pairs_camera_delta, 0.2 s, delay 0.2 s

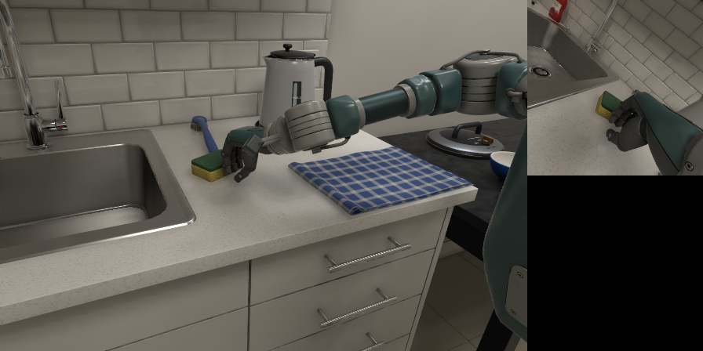R -60 -6 760, -30 71 64, -63 -65 42, 11, tips 15 34 124, 21 60 125, 4 60 125, -12 61 122, -27 63 109. Camera 354, 3 -90 -44

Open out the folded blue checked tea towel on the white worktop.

position x=-8 y=-5 z=+7 rotation rx=+0.1 ry=+0.0 rz=+0.1 grip=+2 thumb thumb_x=+0 thumb_y=-2 thumb_z=+0 index index_x=+0 index_y=+1 index_z=+0 middle middle_x=+0 middle_y=+2 middle_z=+1 ring ring_x=+0 ring_y=+0 ring_z=+0 little little_x=+0 little_y=+0 little_z=+0
